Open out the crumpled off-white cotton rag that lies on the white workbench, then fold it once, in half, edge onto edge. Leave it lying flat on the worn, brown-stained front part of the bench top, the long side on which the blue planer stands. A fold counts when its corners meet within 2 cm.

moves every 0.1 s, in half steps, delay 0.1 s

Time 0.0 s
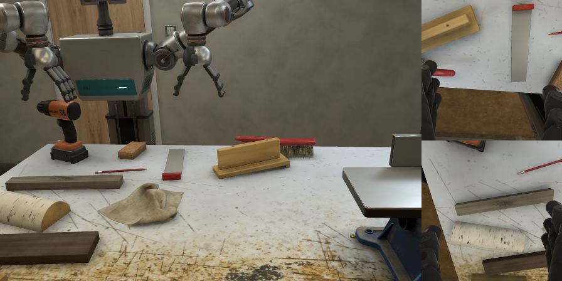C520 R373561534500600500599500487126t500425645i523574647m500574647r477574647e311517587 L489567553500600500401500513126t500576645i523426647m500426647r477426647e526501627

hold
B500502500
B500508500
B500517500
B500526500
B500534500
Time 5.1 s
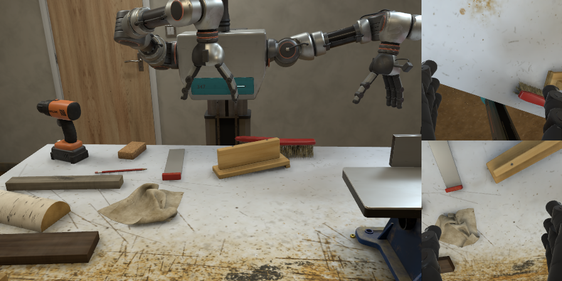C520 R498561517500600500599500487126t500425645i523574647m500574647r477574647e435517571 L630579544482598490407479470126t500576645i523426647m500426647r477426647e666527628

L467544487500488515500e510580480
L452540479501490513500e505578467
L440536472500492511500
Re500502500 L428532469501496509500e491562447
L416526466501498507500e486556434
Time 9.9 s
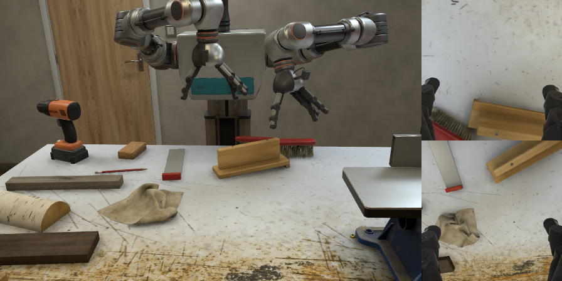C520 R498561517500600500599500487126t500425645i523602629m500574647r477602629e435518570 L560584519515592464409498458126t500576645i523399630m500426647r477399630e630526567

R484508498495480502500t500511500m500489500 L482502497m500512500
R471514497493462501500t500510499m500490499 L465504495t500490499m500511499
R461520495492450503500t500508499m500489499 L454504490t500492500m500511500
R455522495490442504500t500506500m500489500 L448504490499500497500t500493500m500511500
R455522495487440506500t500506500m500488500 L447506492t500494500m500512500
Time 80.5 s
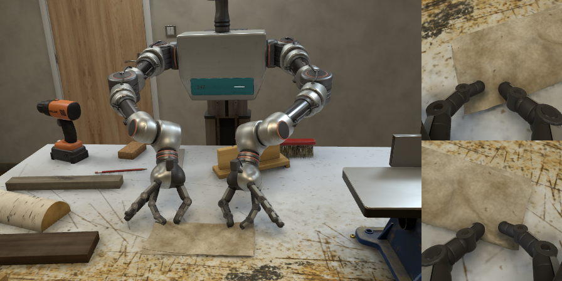C520 R470626457506571429403486478016t500482644i523603629m500516646r477603629e425565567 L512627451476571433412514546016t500518645i523397629m500484647r477398629e582566548

R498506478490500498500t500502500i500499501m500496499r500499501 L498506478490500503500
R497504471487500499500t500505498i500495504m500491497r500497503 L497506471488500504500
R494504465487500499500t500509497i500494505m500486495r500494505 L496506466488500504500
R495504464486500498500t500507498i500494505m500490496r500493506 L495506464488500504500
R495502464485500500500t500496502i500504497m500507503r500502498 L495504464486500503500
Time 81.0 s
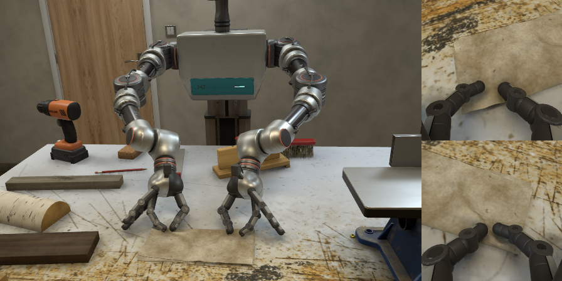C520 R469627449507563423403485479001t500487643i523598633m500506643r477599632e429569567 L511627444474563427412515544016t500517644i523397629m500484647r477398629e578569549

R494500465485500500500m500511504 L495504464486500503500
R496502468487500499500t500494502 L496504466488500504500t500502501
R497502471487500499500r500504496 L497504471488500504500
R497502480 L497504480490500503500
R498502488496502500500 L500504489
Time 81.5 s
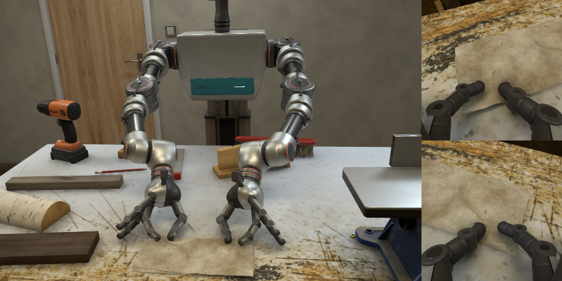C520 R467627441507553415403483481014t500483645i523602630m500515646r477600632e441574567 L510627435472553420411517543016t500517645i523397629m500484647r477398629e568574550

R500502496r500503498 L500504494
hold
Rr500503497
hold
Rr500501499
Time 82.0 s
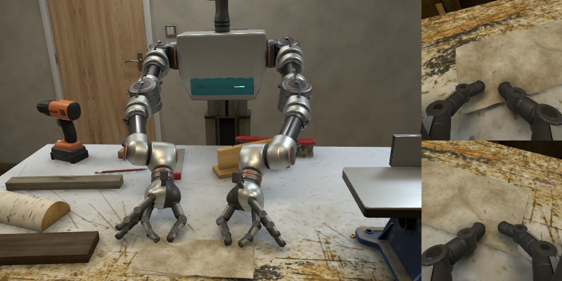C520 R467627440506552415403482482015t500483645i523602630m500515646r477602629e442574567 L510627434472552420411517543016t500518645i523397629m500484647r477398629e566575550

hold
R499502497
R500504496t500499501
hold
R503502499
hold
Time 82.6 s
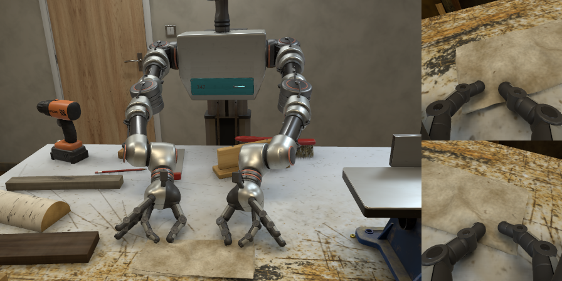C520 R467627440506552415403483482014t500483645i523602630m500515646r477603629e443574567 L510627434472552420411517543016t500518645i523397629m500484647r477398629e566575550

hold
R501498498t500498500 L500500500
R500492500 L500492500
R501478503 L500478500
R498462506t500501500 L502462505
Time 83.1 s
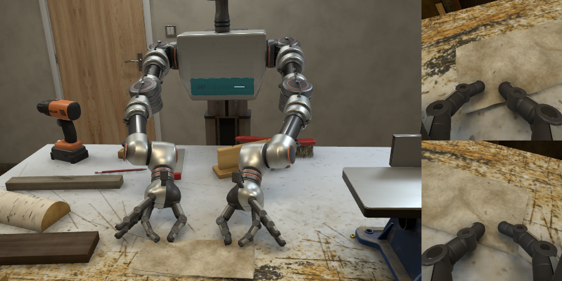C520 R467626440506552415403483482016t500482645i523602630m500515646r477603629e442573566 L510627434472552420411517543017t500518645i523397629m500484647r477398629e567574550

R492450514503498499500t500501500 L509450514503500499500t500499500
R486444524508496497500 L520442521508502501500
R475438540515494495500 L535438531516506502500
R465434555522494494500 L548434541523508501500
R458430563525492493500 L556430548525508502500
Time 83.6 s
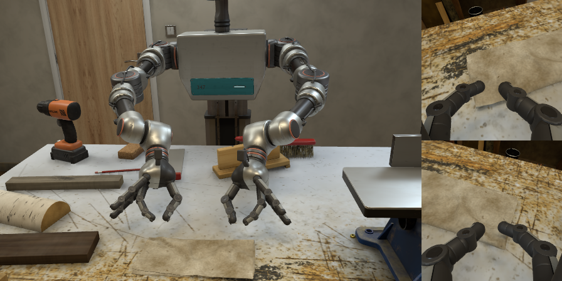C520 R464613445509556418403485479015t500482645i523602630m500515646r477603629e425564567 L514614439470557423412514545016t500518645i523397629m500484647r477398629e582565548

R455430564525490491500 L559430552525508502500
R458436561525490491500 L556434548525508502500
R465444550522492494500 L548444541523508501500
R476464533515494495500 L533464526517506500500
R487480516510496497500 L517480511510504502500
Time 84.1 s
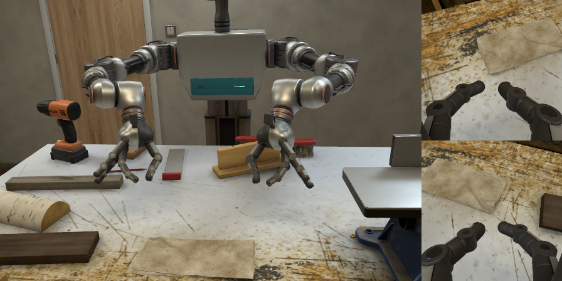C520 R453595463519572433404498471015t500482645i523602630m500515646r477603629e402553575 L530595453465573441415502552016t500517645i523397629m500484647r477397629e604555551

R493492506 L505494504
hold
L500500500
hold
hold
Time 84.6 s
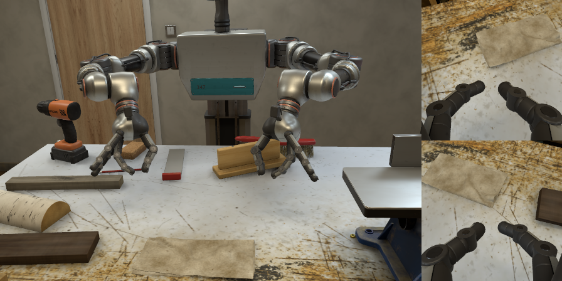C520 R451593464520574436405499469015t500482645i523602630m500515646r477603629e402553575 L531594454464574443416500554016t500517645i523397629m500484647r477397629e605555551

hold
hold
hold
hold
hold
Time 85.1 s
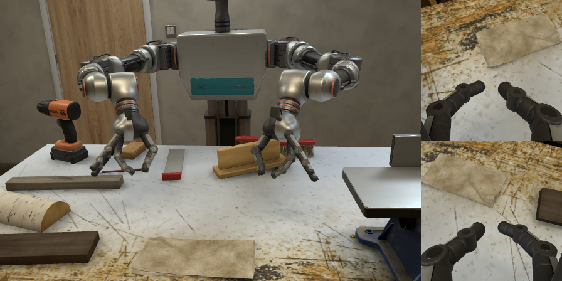C520 R451593464520574436405499469015t500482645i523602630m500515646r477603629e402553575 L531594454464574443416500554016t500517645i523397629m500484647r477397629e605555551

done
